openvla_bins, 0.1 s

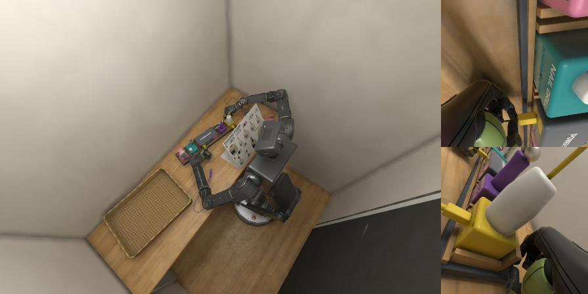R 60 -253 1721, -19 40 89, -93 20 -29, 0, tips 17 37 107, 19 57 108, 7 43 75, -10 40 66, -21 39 59. L -102 6 1579, 36 -80 48, -18 -57 -80, 0, tips 14 -38 105, 19 -51 107, 7 -45 62, -11 -43 56, -22 -42 51. Base. Camera 1449, -7 -45 -89

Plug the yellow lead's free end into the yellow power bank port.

128 128 128 128 128 128 0 128 128 128 128 128 128 128 128 128 128 128 128 128 128 128 129 129 127 128 128 128 0 128 128 128 128 128 128 128 128 128 128 128 128 128 128 128 128 128 128
